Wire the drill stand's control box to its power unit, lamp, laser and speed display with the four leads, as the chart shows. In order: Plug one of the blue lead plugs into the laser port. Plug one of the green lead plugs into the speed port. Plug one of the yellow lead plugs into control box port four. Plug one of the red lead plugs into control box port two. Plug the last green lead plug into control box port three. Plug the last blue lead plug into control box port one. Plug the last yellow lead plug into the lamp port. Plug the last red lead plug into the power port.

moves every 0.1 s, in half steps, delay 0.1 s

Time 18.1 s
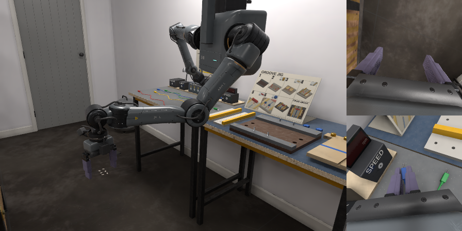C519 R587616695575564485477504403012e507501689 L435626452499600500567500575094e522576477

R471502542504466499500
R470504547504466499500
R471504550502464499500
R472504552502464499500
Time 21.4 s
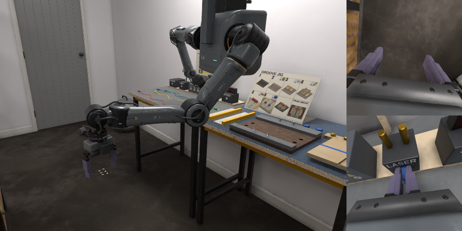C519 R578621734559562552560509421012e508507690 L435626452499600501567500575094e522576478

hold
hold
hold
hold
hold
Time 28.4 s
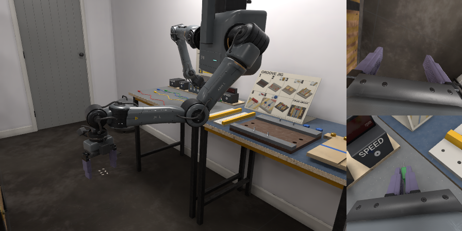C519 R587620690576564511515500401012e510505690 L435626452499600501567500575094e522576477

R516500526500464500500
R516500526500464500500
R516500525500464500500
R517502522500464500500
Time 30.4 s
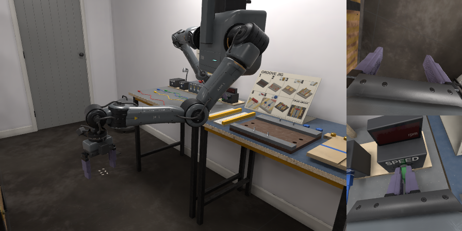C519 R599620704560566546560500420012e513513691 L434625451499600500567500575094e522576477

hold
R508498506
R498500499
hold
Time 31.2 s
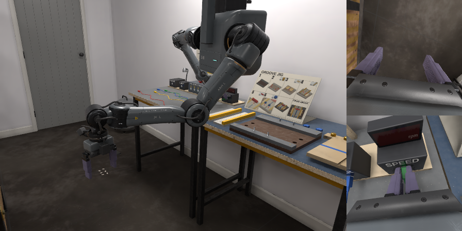C519 R600620705561565546561500420012e513514691 L435626452499600501567500575094e522576477

R498500499
hold
hold
hold
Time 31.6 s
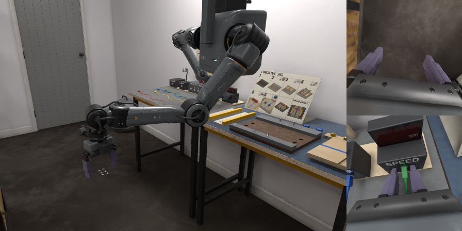C519 R599620704560565546561500420028e513514691 L435626452499600501567500575094e522576477

R494494495500502500500 L500500500
R484484488500504500500
R476480482499512498500
R472480477499526498500
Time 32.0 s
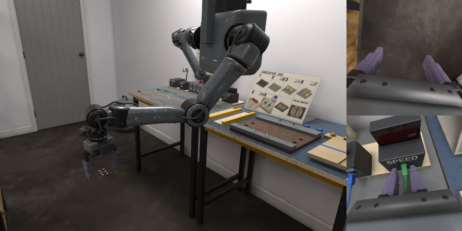C519 R596618702563565543557500418028e511510691 L435626452499600501567500575094e522576477

R468482478501534498500
R466486477501536498500
R465490473500536500500
R464492471500538500500
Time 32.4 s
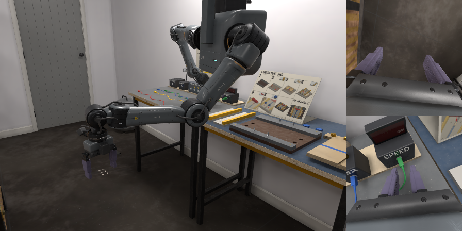C519 R589614696573564526533500406028e509501690 L435626452499600501567500575094e522576477

R462494472499538498500
R460496472498536499500
R460500472499536498500
R460502470499536498500
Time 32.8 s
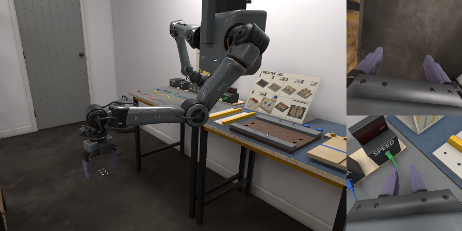C519 R580613690577563504505499400028e509497689 L435626452499600501567500575094e522576477

R462502470499538498500
R460504470500538500500
R460506470500536500500
R462508470499536498500
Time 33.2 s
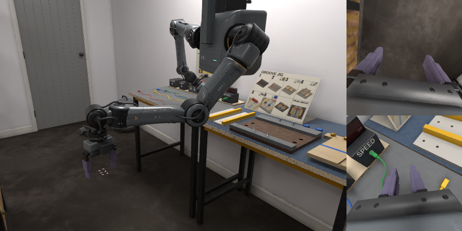C519 R571614683576563482477500403028e509495689 L435626452499600501567500575094e522576477

R464508469499536498500
R466508470500536500500
R468510470498538501500
R469510472498538499500
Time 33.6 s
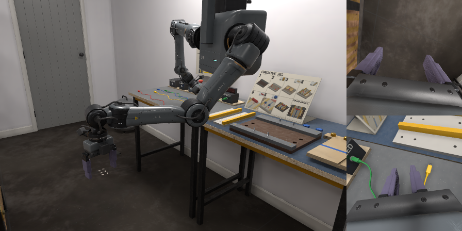C519 R564616677568562461451499413028e510496689 L435626452499600501567500575094e522576477

R472510471499536498500
R474510470500536500500
R477510471500536500500
R482508476500534500500
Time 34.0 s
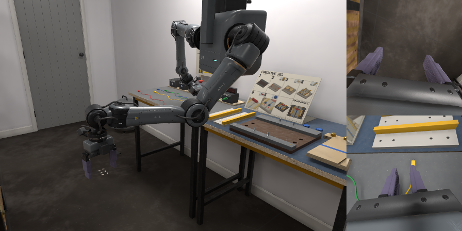C519 R558618670555561444429500430028e511498690 L435626452499600501567500575094e522576477

R489504483500526500500
R495502491
hold
hold
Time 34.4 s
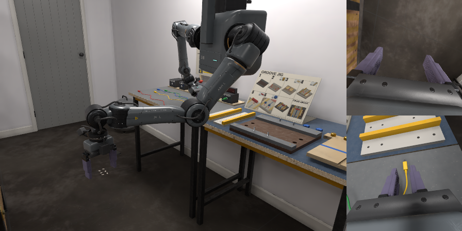C519 R556619668549561438421500438028e512498690 L435626452499600501567500575094e522576477

hold
R511512486500502500500
R521526473500504500500
R526536467
R524540468500502500500
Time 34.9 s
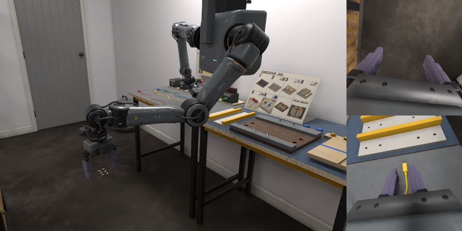C519 R559623664548561437420500440028e512503691 L435626452499600501567500575094e522576477

R518536476
R511528486
R505514496500500500500
R502504499
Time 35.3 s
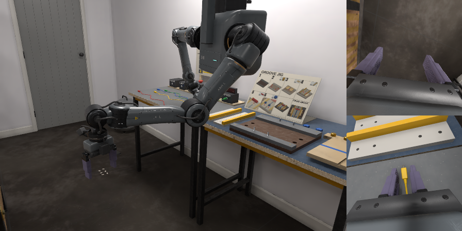C519 R563630659547561436420500440028e512509691 L435626451499600501567500575094e522576477

hold
hold
R500500500500500500472
hold
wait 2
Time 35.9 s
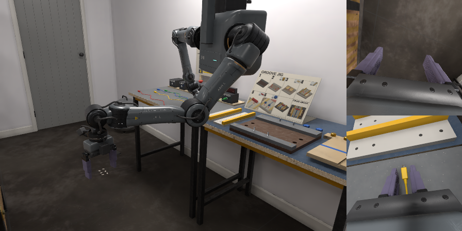C519 R563630659547561436420500440028e512510691 L435626452499600501567500575094e522576477

hold
hold
hold
hold
R500498500500498500500
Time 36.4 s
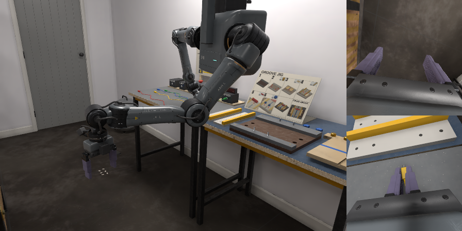C519 R563630659547561436420500440012e512510691 L435626452499600501567500575094e522576477

R500490506502490499500
R499480517504480499500
R495478531504470499500
R494480543504464499500
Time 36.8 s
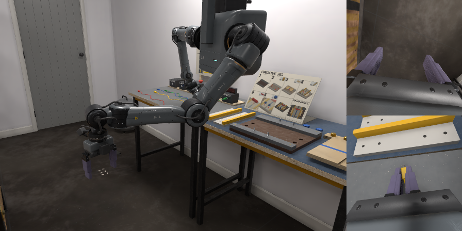C519 R562627663556562445429501430012e512505691 L435626452499600501567500575094e522576477

R492482557506462498500
R492484565506462498500
R489486574506462498500
R489488583506462498500
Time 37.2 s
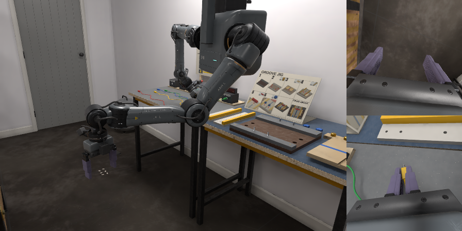C519 R560623677569564466452505412012e511502690 L435626452499600500567500575094e522576477

R487490589506462498500
R487492596506462500500
R488492600506462500500
R489494602506462498500
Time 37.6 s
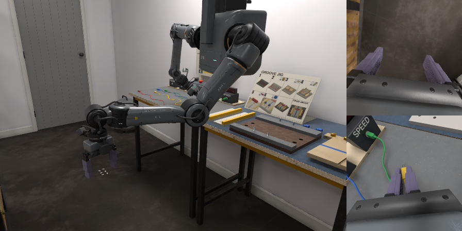C519 R557621698576564490479509403012e510502690 L435626452499600501567500575094e522576477

R487496602506462498500
R487496602506462500500
R489498603506462500500
R491498603506462500500
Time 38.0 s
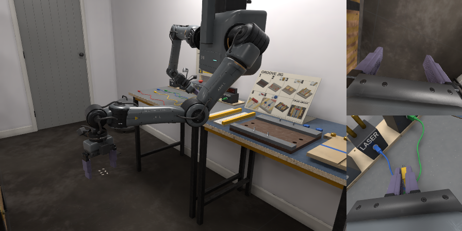C519 R554620721576564514508513401012e509504690 L435626452499600501567500575094e522576477

R491500597506462500500
R492502592506462500500
R496502585506462500500
R498502578506462500500
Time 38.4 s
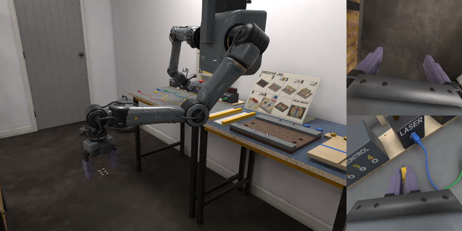C519 R553620741569562538535517408012e509507690 L435626452499600501567500575094e522576477

R501502566506462500500
R503504558506464500500
R507506546504474501500
R512504532502486501500
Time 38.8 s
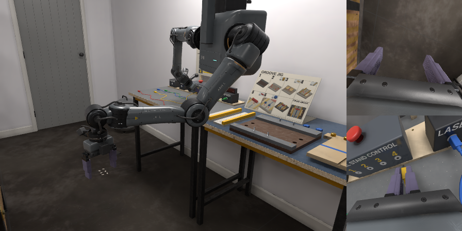C519 R554620754558560556557520420012e510508690 L435626452499600501567500575094e522576477

R507502517
R504500505500498500500
R500500500
R500500500
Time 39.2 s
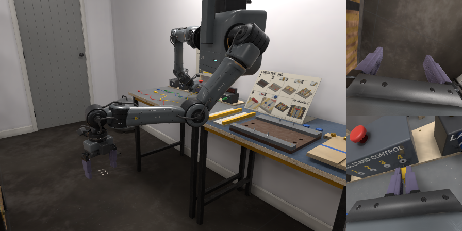C519 R555621757556560558559520422012e510509690 L435626452499600501567500575094e522576477

R501500502
R506500505
R511498507501500502500
R511498509
R513500509
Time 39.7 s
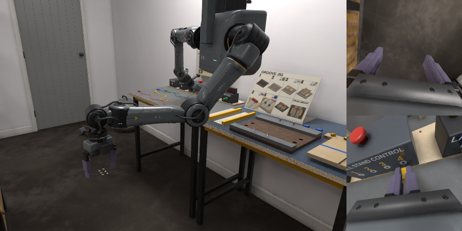C519 R556620758555560558559521422012e510509690 L435626452499600501567500575094e522576477

R513498509
R516496510
R519496513
R521496515
